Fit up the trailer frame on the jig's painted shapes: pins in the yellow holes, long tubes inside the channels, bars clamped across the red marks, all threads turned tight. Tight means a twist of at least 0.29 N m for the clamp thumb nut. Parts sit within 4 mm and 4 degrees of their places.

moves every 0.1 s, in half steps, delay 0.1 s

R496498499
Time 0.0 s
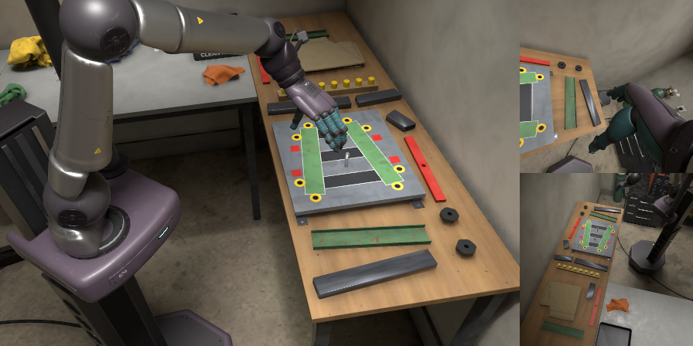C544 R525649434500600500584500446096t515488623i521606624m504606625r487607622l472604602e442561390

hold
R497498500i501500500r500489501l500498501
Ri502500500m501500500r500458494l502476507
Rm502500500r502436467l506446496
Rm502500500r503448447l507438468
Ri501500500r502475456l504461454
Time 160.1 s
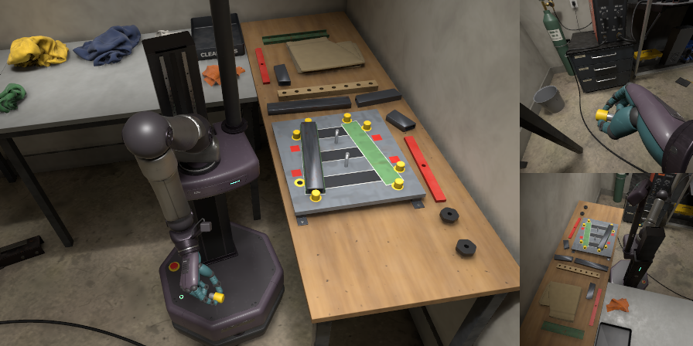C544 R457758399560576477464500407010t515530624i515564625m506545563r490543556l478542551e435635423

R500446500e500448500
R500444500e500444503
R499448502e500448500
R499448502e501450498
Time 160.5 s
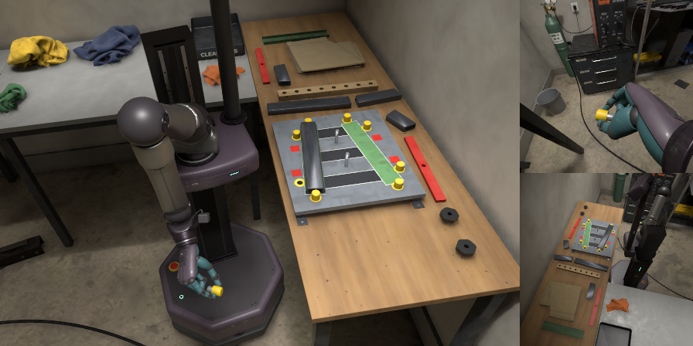C544 R457749399560576477464500407010t515530624i515564625m506545563r490543556l478542551e435626423

R500444503e500446500
R500444503e500444500
R499444502e499444502
R499446502e500448500
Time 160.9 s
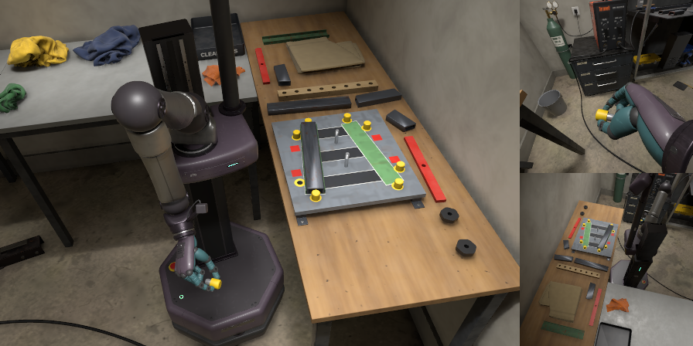C544 R457740399560576477464500407010t515530624i515564625m506545563r490543556l478542551e435616423

R499446502e500446500
R499448502e501448498
R499448502e500450500
R499448502e500450500
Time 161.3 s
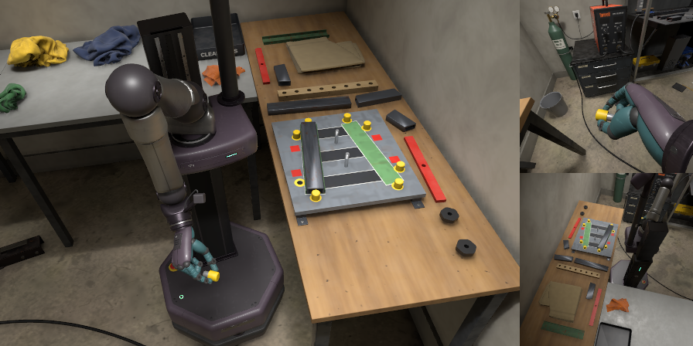C544 R457731399560576477464500407010t515530624i515564625m506545563r490543556l478542551e435607423

R499448502e500450500
R500448503e500448500
R500448503e500448500
R499448502e498450499
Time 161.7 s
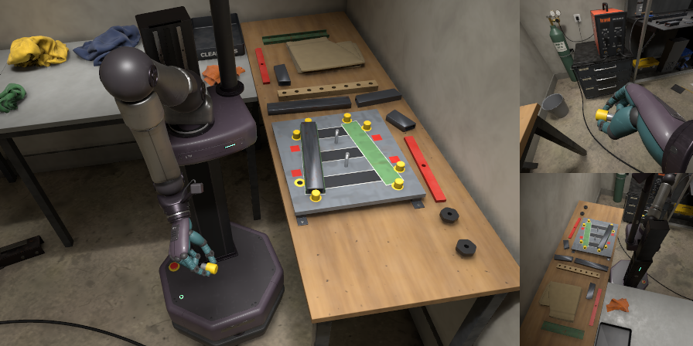C544 R457722399560576477464500407010t515530624i515564625m506545563r490543556l478542551e435599423

R499454502e499456492
R499462502e499466489
R499472502e499474492
R499480502e500482497
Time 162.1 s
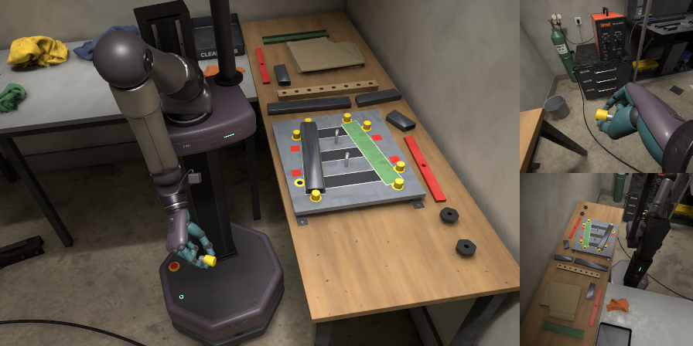C544 R457714399560576477464500407010t515530624i515564625m506545563r490543556l478542551e435591422

Re500490500
hold
hold
hold
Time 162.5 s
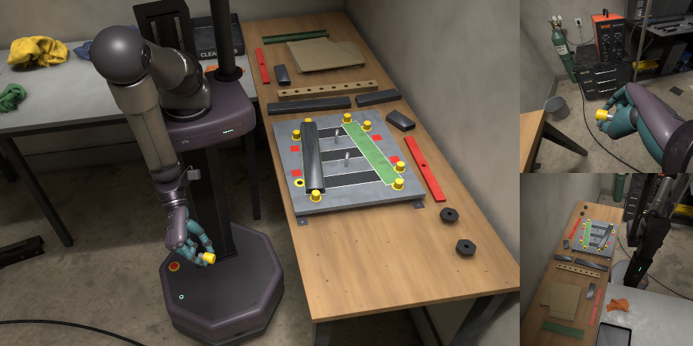C544 R457712399560576477464500407010t515530624i515564625m506545563r490543556l478542551e435589421

B500500502
B500498508
B499494518
B499491529
B499488540
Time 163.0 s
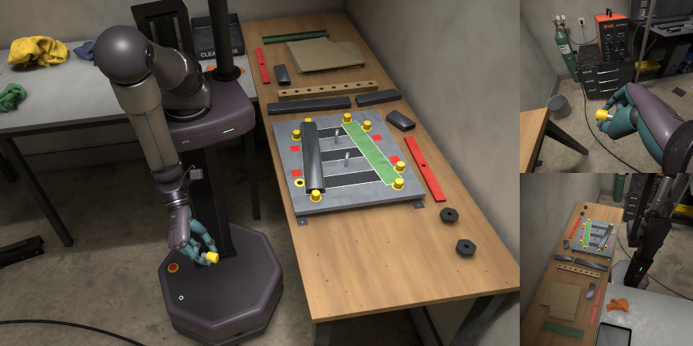C544 R460712399561576479467500406010t515530624i515564625m506545563r490543556l478542551e436589421

B499485550
B499483558
B499481565
B499479571
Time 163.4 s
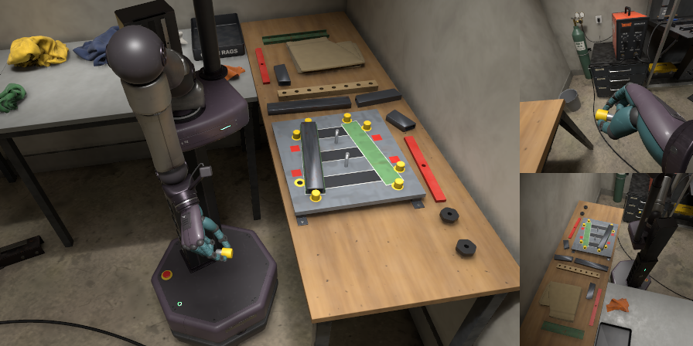C544 R469712402564576489482500402010t515530624i515564625m506545563r490543556l478542551e442589420

B498478576
B499477579
B499477580
B499476580
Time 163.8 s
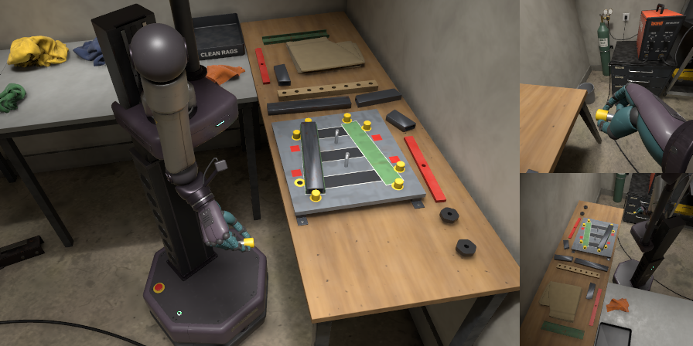C544 R483712409564576504505500400010t515530624i515564625m506545563r490543556l478542551e452589420

B499477579
B499478576
B499480571
B498481565
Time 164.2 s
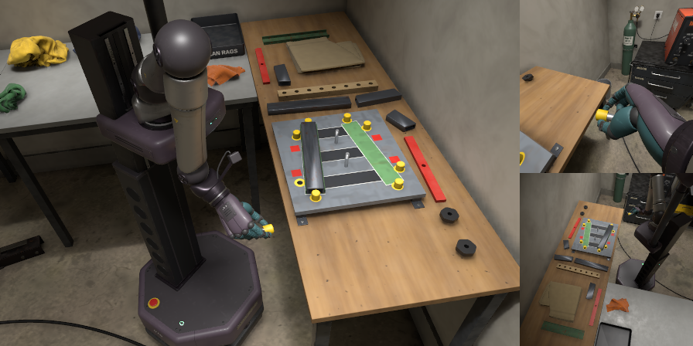C544 R495712419562576518528500404010t515530624i515564625m506545563r490543556l478542551e462589423

B498483557
B499486548
B499489539
B499491529
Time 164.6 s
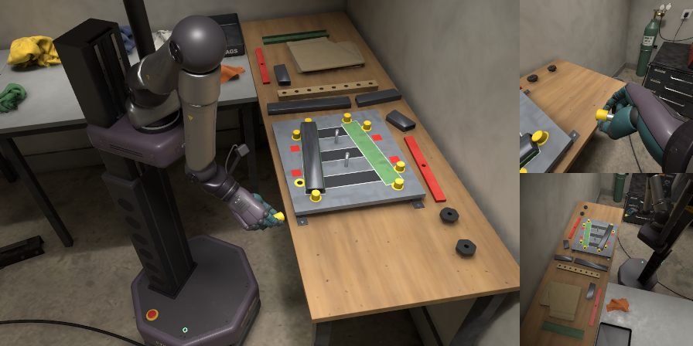C544 R501712428558576528543500410010t515530624i515564625m506545563r490543556l478542551e469589427

B499494518
B500498508
R499498502
hold
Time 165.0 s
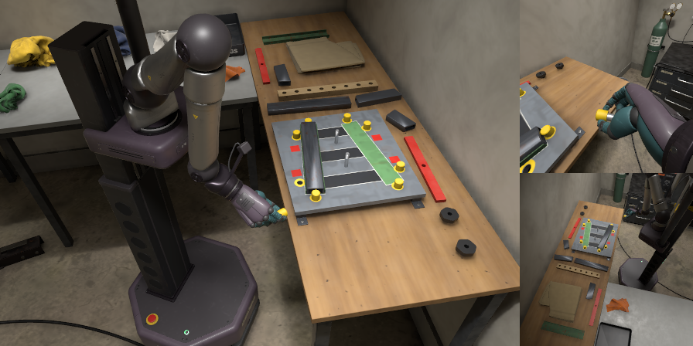C544 R503712430557576531547500412010t515530624i515564625m506545563r490543556l478542551e471589428

hold
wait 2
R503502500500502500500
R508506499500506500500
R520514498500514500500
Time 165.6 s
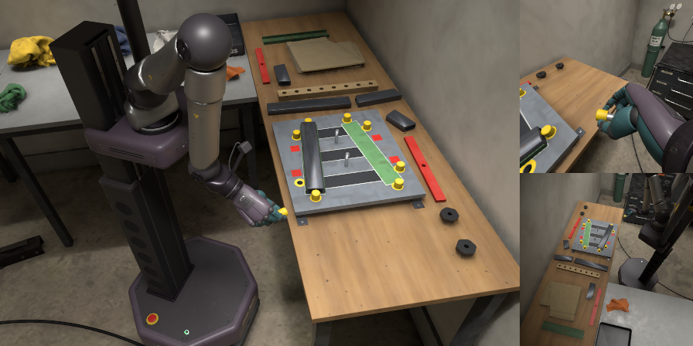C544 R503712430557576531547500412010t515530624i515564625m506545563r490543556l478542551e472589428

R532520496500520500500
R546530494500530500500
R559536492500536500500
R566542493500540500500
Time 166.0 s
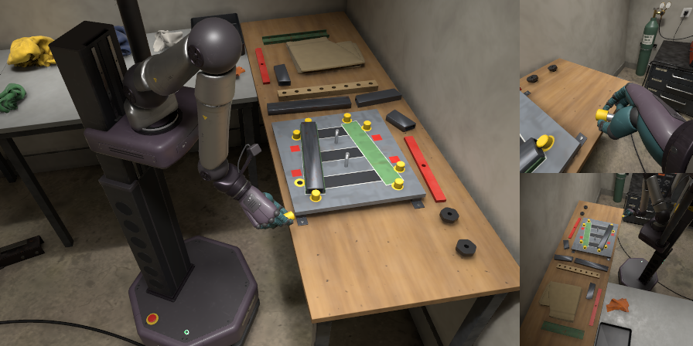C544 R509715429560576524537501407010t515530624i515564625m506545563r490543556l478542551e477592430

R570544491497542500500
R569544492497544500500
R565542494499542502500
R555538497500536500500
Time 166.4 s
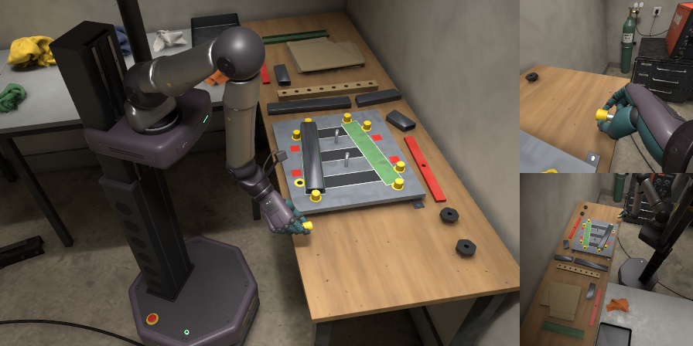C544 R521723427564576509514500401010t515530624i515564625m506545563r490543556l478542551e487600436

R542536496500528500500
R527532496500518500500
R515530497500512500500
R507528498
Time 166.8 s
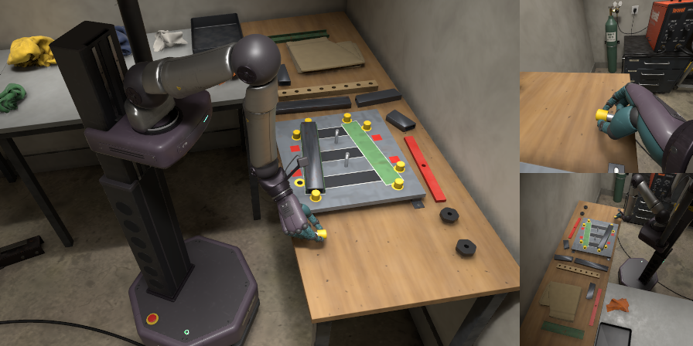C544 R530730426564577497495500400010t515530624i515564625m506545563r490543556l478542551e494606441

R503528497
R500526497
R498522499
hold
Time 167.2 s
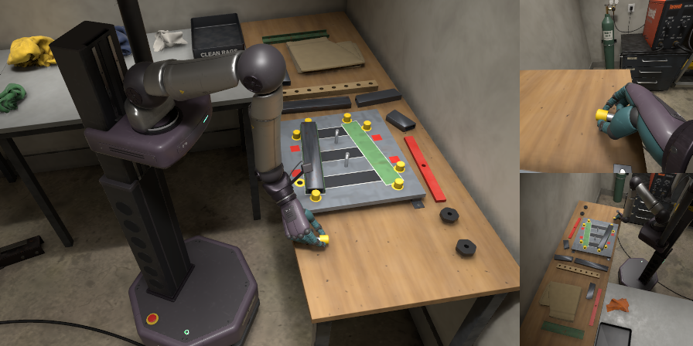C544 R531735426564577495492500400010t515530624i515564625m506545563r490543556l478542551e496612441

R497506500t501510497i501490497
Rt500503499i500497499
Rt500499500i500501500
Rt500497500i500503500
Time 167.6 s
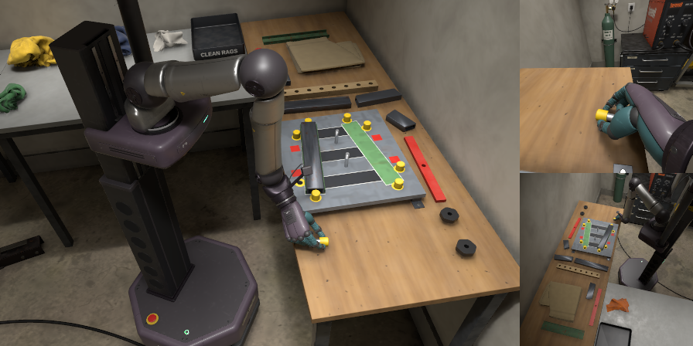C544 R531737426564577495493500400011t515529624i515564625m506545563r490543556l478542551e497614441

Rt500495500i500505500
Rt500494500i500506500m500498504r500498504l500498504
Ri500504500m500498507r500499503l500499503
Rm500499508r500498507l501498506
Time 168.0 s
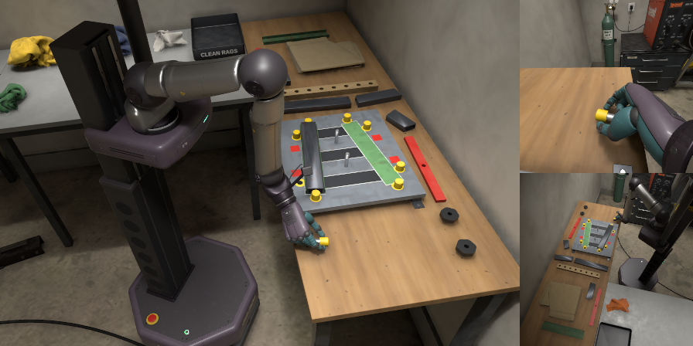C544 R531737426564577495493500400018t515525624i515569625m506545563r490543556l478542551e497614441

Rm500500506r500500504l500500503
R500498500502500504500m500500505r500500504l500500503
R500498500501500508500m500500502r500500502l500500502
R503496500502500520500m500500502r500500502
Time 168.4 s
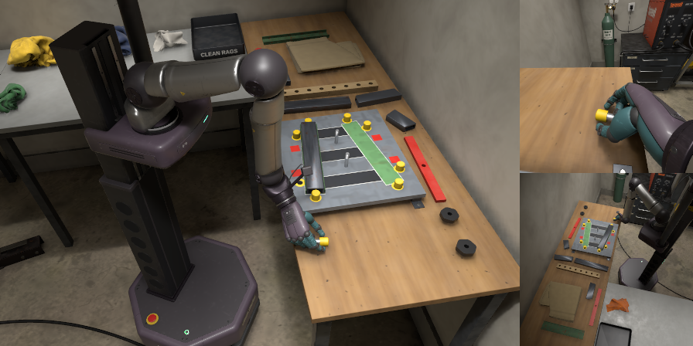C544 R531737426564577495493500400020t515522624i515571625m506543572r490541563l478540557e497613441

R503496500501500530500
R506494500502500538500r500500502l501500501
R506494500502500544500r500499501
R508494499504500545500r500499501
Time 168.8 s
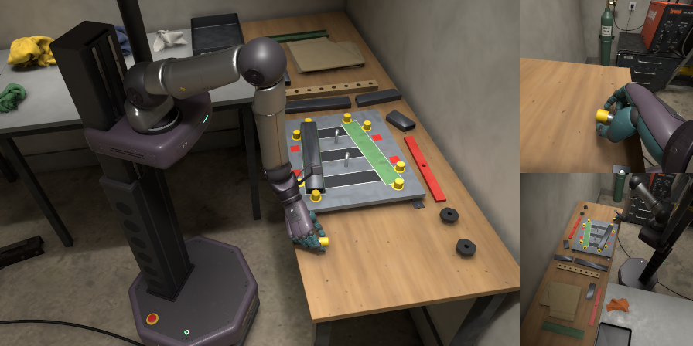C544 R531737425551586496493500400020t515522624i515571625m506543574r490541565l478540558e496608445

R508496499506500546500l500499501
R508496499506500546500
R508496499504500548500
R507496501504500548500
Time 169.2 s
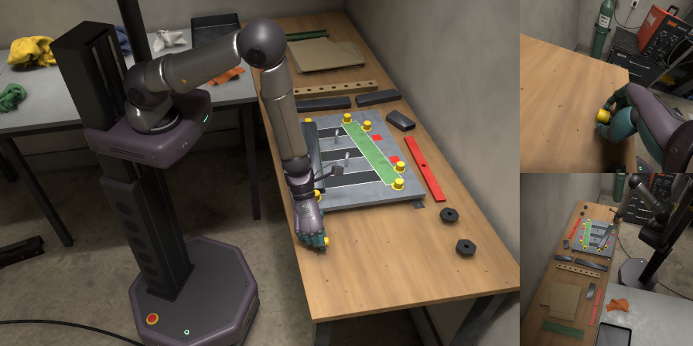C544 R532737425526596498492500400020t515522624i515571625m506543574r490540566l479539559e497603452

R507498501504500548500
R506500500504500548500
R506500500504500548500
R506500500504500548500
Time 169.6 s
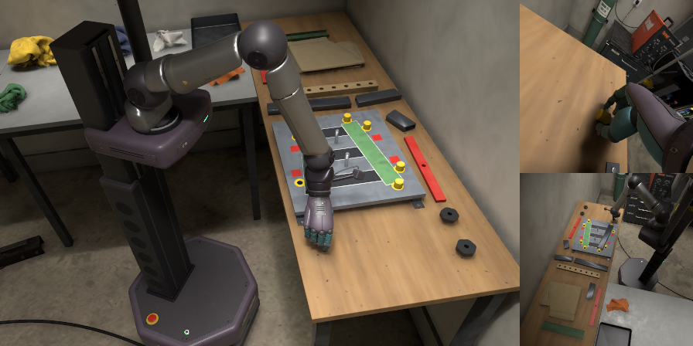C544 R533737425498600500492500400020t515522624i515571625m506543574r490540566l478539560e497604451

R506500500506500546500
R504502501506500546500
R506502500506500546500
R507502501503500547500
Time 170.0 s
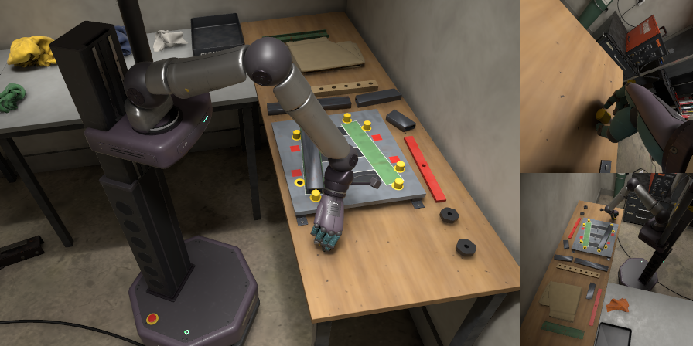C544 R533737425471596502492500400020t515522624i515571625m506543574r490540566l478539560e499612447

R508502499503498547500
R507502501502498544500
R504502498503500539500
R501502498504500529500
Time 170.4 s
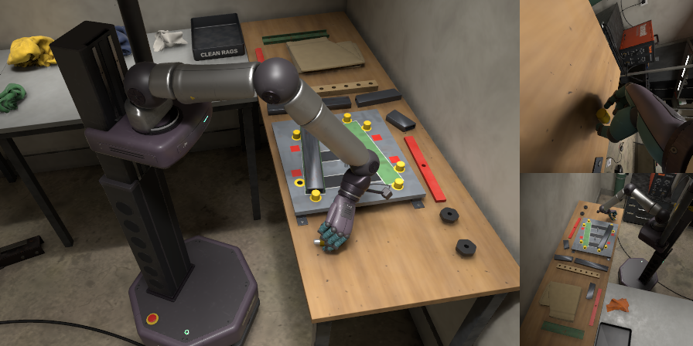C544 R534737425445584504493500400020t515522624i515571625m506543574r490540566l478539560e503625449

R500502500502500520500
hold
hold
hold
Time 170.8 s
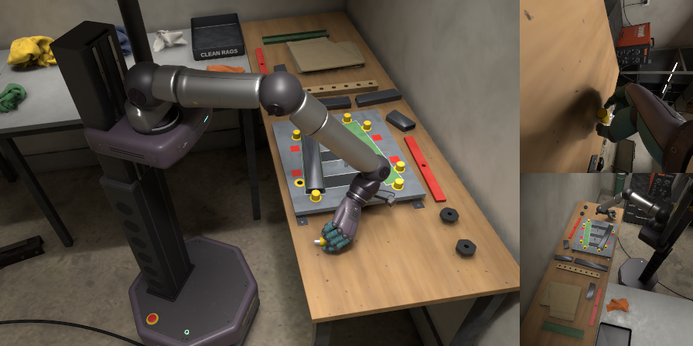C544 R534737426434575505492500400020t515522624i515571625m506543574r490540566l478539560e505633451

R497498497500500500500
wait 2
R497500500
R497502500t500505500i500495500
Rt500511500i500489500
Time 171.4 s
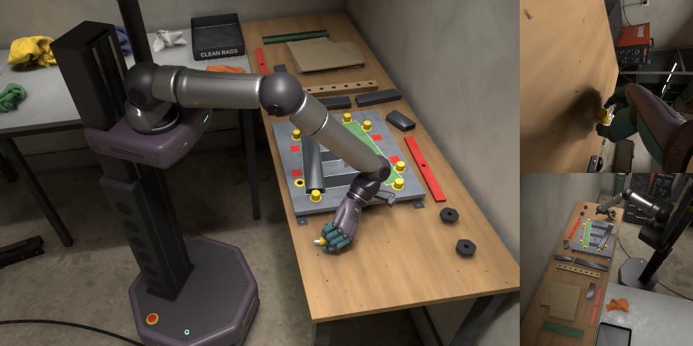C544 R534737425433574505492500400020t515522624i515571625m506543574r490540566l478539560e505633451

R498502499
Rt500500501i500499500
Rt501504499i501495498m500500499r500500499l500500499
Rt502511496i502489496m500500497r500500497l501500497
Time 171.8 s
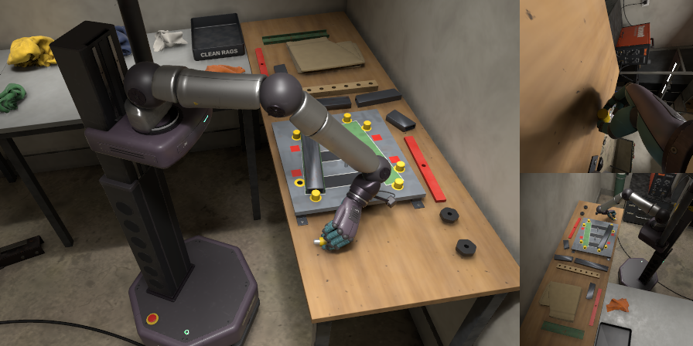C544 R534737425433574505492500400012t515528625i515565626m506543574r490540566l478539560e505634451

Rt502516495i502485495
Rm500500497r500500497l501501497
Rt501516495i502485495m500500497r500500497l501501497
Rm500500497
Rm500500497r500500497l500500498
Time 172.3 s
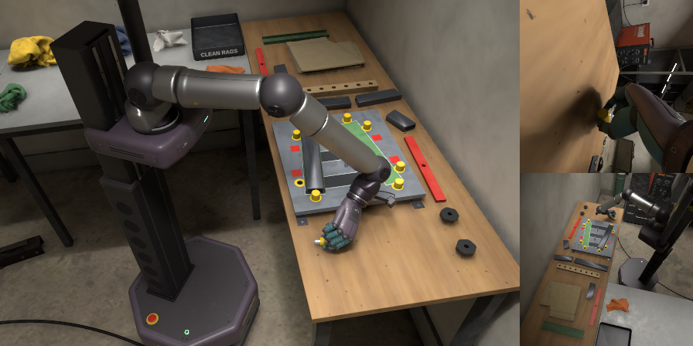C544 R534737425433574505492500400009t515530624i515564625m507543569r490540561l479540555e505634451

Rt501515496m500500497r500500497l500500498
hold
Rm500500497r500501498l500501498
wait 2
R496498499m500501498r499501499l500501499
hold
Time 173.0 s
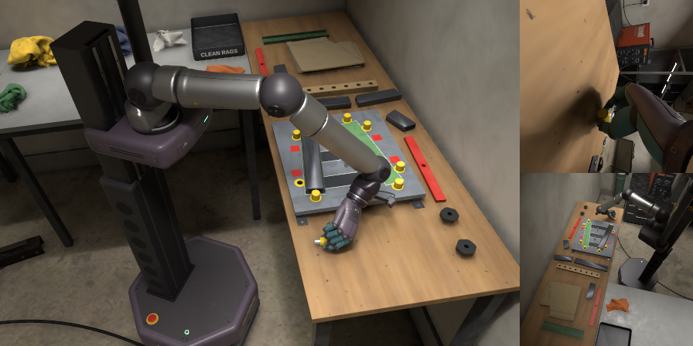C544 R534737425433574505492500400009t515530624i515564625m507544564r491541557l479541552e505634451

hold
Rr500501499
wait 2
R497490500
R497480500
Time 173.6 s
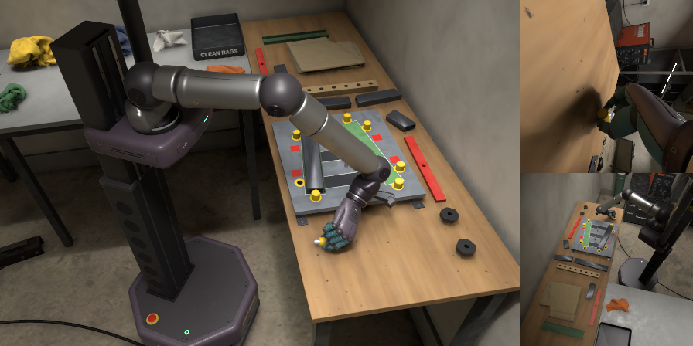C544 R534737425433574505492500400010t516530624i515564625m507545563r490542556l478542551e505634451

R493466502501500496500
R492454504499500489500
R485442508500500479500
R481432513499498470500
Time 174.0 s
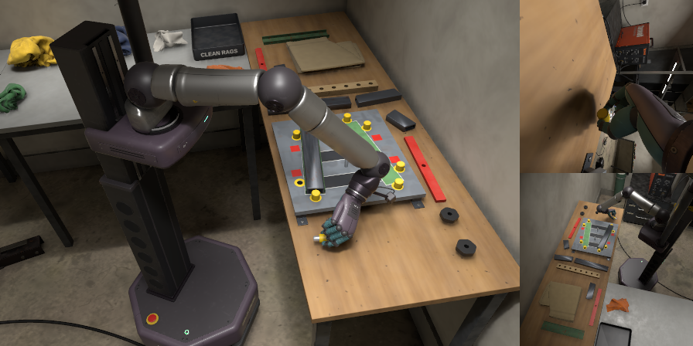C544 R533733426435576505493500400010t516530624i515564625m507545563r490542556l478542551e504628450

R476422519498498462500
R474418525496498458500
R473428532496498455500
R472444539497498453500e448392522
